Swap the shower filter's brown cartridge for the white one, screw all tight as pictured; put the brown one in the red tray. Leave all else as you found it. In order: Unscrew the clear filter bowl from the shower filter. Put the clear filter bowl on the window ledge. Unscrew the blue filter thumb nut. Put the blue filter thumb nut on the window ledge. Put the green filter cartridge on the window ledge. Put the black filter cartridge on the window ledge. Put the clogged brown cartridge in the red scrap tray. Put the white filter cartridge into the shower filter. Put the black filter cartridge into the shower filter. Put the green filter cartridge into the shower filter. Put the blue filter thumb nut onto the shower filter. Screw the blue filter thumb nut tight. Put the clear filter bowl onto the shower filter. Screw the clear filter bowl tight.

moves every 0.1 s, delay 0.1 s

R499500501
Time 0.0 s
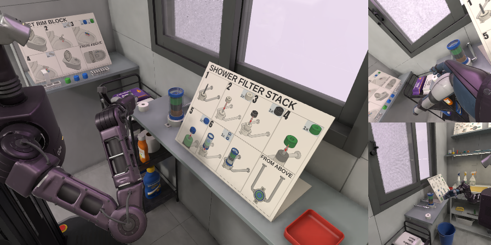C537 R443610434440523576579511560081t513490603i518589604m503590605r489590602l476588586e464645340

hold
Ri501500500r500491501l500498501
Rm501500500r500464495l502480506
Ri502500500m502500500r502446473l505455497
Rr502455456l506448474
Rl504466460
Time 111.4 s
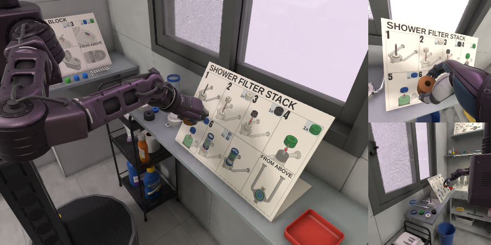C537 R505606399503589546600495503037t513513605i520563605m505563605r492534548l482534544e434564329

Rt500517497m501491498r500501499l500501499 B500468500
B499462500
B499456500
B500451500
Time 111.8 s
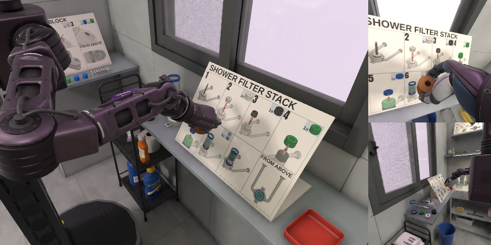C537 R514607388503589546600495503037t512513605i520562605m506563605r492535548l482535543e442564318

R500500500 B500448500
B499444500
B499442500
B499441499
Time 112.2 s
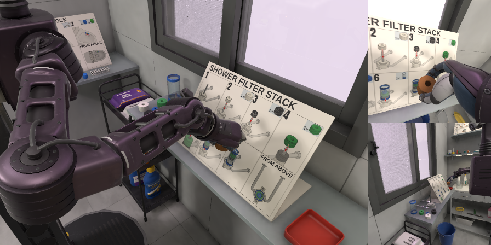C537 R527607371503589546600495503037t511513605i520562605m506563605r492535547l482535543e456564300

B500441499
B500443500
Rt502517497r500501499 B500445500
B499447500
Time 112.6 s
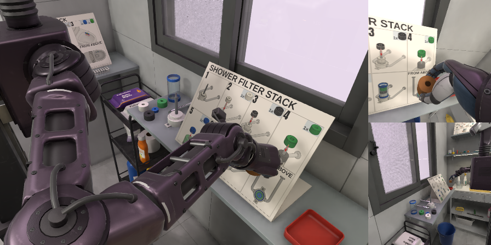C537 R543607349503589546600495503037t511513605i520562605m506563605r492535547l482535543e472564280

B499450500
B499455500
B500461500
B500466500
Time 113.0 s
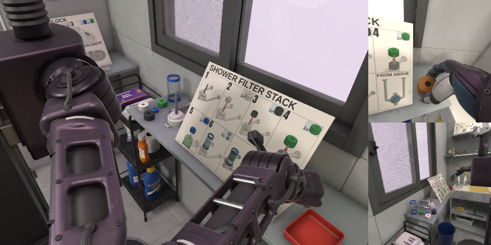C537 R556607332503589546600495503037t512513605i520562605m506563605r492536547l482535543e485564262

B500473500
B500480500
Rt503518497m499491498 B500487500
hold
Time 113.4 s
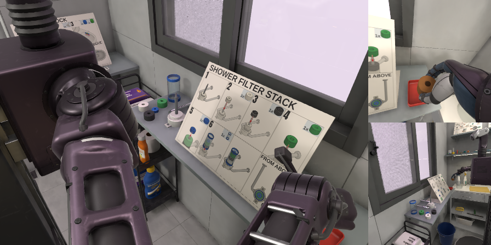C537 R564607322503589546600495503037t512513605i520562605m506563605r492536547l482535543e492564253

hold
hold
hold
hold
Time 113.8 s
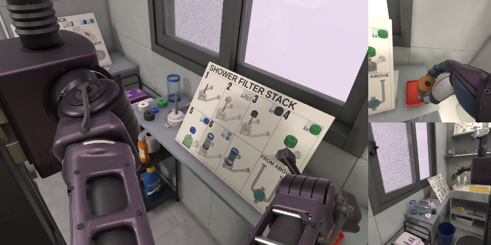C537 R564607322503589546600495503037t513513605i520562605m505563605r492536547l482535543e493564252

R507512506500501500500
R513525514500502500500
R518536520500503500500
R520543522500505500500
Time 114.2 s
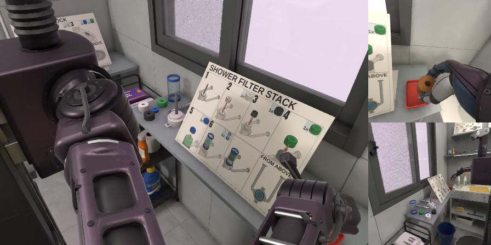C537 R567612324503589546600495502037t513513605i520562605m505563605r492536547l482535543e498564253

R517543519500505499500e542490522
R513537514499504499500t500518497e539487523
R506529509e528491519
R502519505500501500500
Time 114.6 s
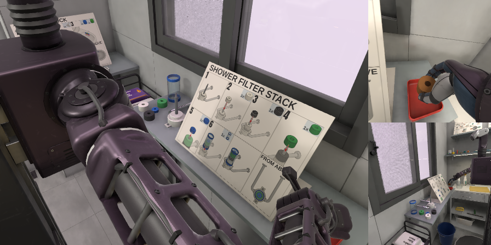C537 R575629331506589545600495496037t513513605i520562605m505563605r492536547l482535543e514561262

R500509502
hold
hold
hold
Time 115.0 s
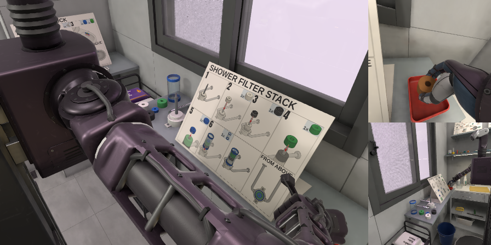C537 R575634332507589545600495495037t512513605i520562605m505563606r492536547l482535543e519560266

R499508500500505500500
R499517499500509500500
R500520500500507500500
R500517501
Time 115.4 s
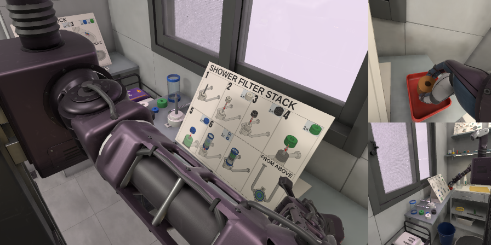C537 R575639332510589545599495488037t512513605i520562605m505563606r492536547l482535543e521560268

R499513501e506503508
R499509501e503504505
R499505500e501504502
hold
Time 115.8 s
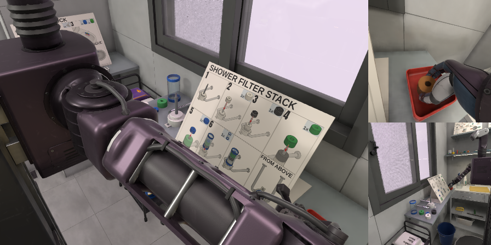C537 R575644332510589545599495487037t512513605i520562605m505563606r492536547l482535543e525561271

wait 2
Rt501513498i499493499m500493498
R499500501500501500500t500505500i500498500m500498500
Rt500499500i500501500m500501500
R499498501t500497500i500503500m500503500
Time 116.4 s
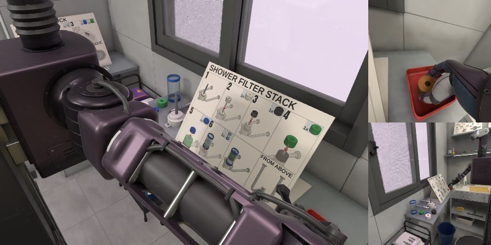C537 R575644332511589545599495486038t513512605i520563605m505563606r492536547l482535543e525562271

R500488501t500495500i500505500m500505500
R500477501t500492500i500509500m500510500r500499503l500500502
R499473501t500495500m500507500l500499503
R499476500500499500500t500498500r500498506l501498505
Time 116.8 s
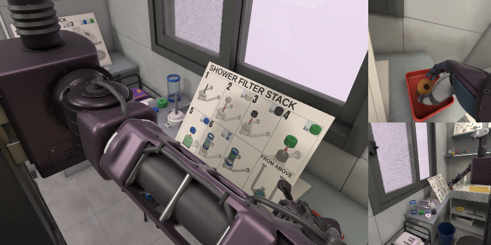C537 R576640332511589545599495486049t513507605i520568605m505569606r492536547l482535543e523561269

R499485500i499501500r500499503l500499503
Rt500501500
Rr500500502l500500501
hold
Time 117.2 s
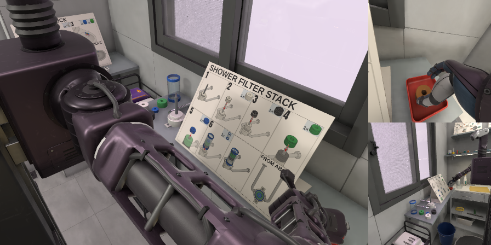C537 R575633332510589545599495486055t513505605i520573605m505573606r492534552l482533547e519560266

Rl500500501
Rr500500502l500500501
R498491501500499500500l500500501
R496475500500496500500l501500502
R491460497500493499500
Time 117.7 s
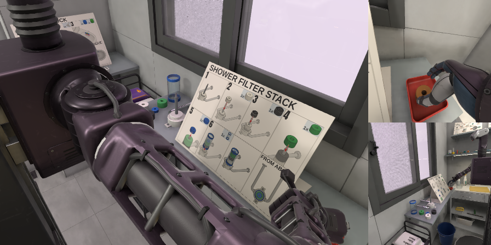C537 R575632332510589545599496487055t513506605i520573605m505573606r492534555l482533549e518560265

R486450495500490499500
R485451496500489500500
R487461497500491500500
R492475499500495500500
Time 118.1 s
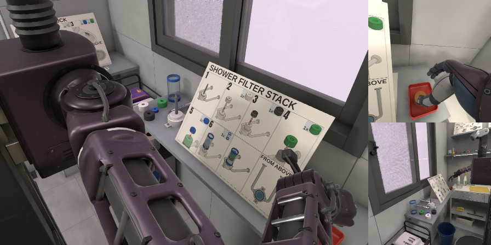C537 R570613330505589546600495499055t513506605i520573605m505573606r492534555l482533550e507558257

R497490500
hold
R500500501
hold
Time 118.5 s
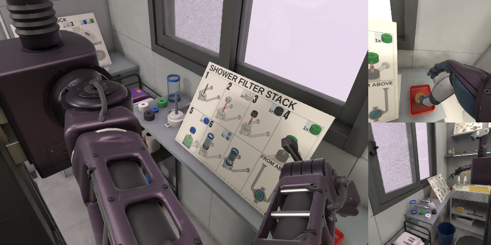C537 R568607329503589546600495504055t513506605i520573605m505573606r492534555l482533550e503556255

B500502500
B500509500
B500519500
B500529500
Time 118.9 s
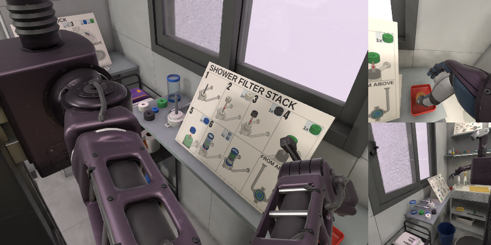C537 R567607331503589546600495503055t513506605i520573605m505573606r492534555l482533550e502556256

B500538500
B500546500
B500552500
B500558500
